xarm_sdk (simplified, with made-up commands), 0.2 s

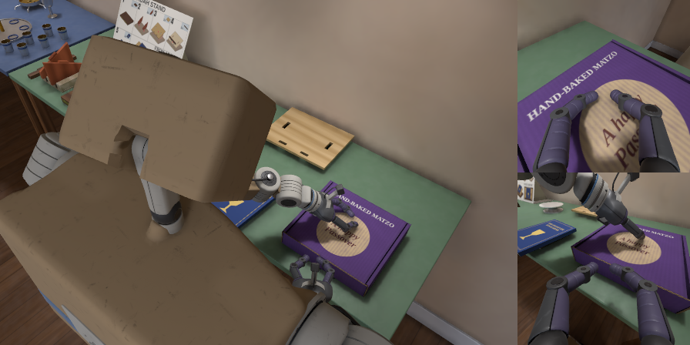R 372 -60 870, 82 45 -35, 48 -88 0, 16, tips 0 -16 146, 0 16 146. L 572 -70 847, 56 -59 -58, -72 -69 0, 17, tips 0 18 146, 0 -16 146. Base. Camera -176 -277 1771, 57 41 -72, 60 -80 2
right.set_servo_cartesian([371.7, -60.3, 870.4, -179.4, -69.5, 27.9])
right.set_gripper_position(108)
right.move_thumb(0.0, -16.4, 145.9)
right.move_index(0.0, 16.2, 146.5)
left.set_servo_cartesian([571.6, -70.2, 847.4, 179.8, -54.3, -46.3])
left.set_gripper_position(118)
left.move_thumb(0.0, 18.0, 146.1)
left.move_index(0.0, -16.1, 146.4)
base.move(0.0, 0.0, 0.0)

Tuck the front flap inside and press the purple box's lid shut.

right.set_servo_cartesian([367.7, -81.8, 879.5, -179.9, -67.4, 27.9])
right.set_gripper_position(199)
right.move_thumb(0.0, -24.4, 145.9)
right.move_index(0.0, 23.2, 146.5)
left.set_servo_cartesian([567.0, -66.2, 862.3, 179.8, -54.0, -46.3])
left.set_gripper_position(47)
left.move_thumb(0.0, 12.0, 144.2)
left.move_index(0.0, -8.1, 143.4)
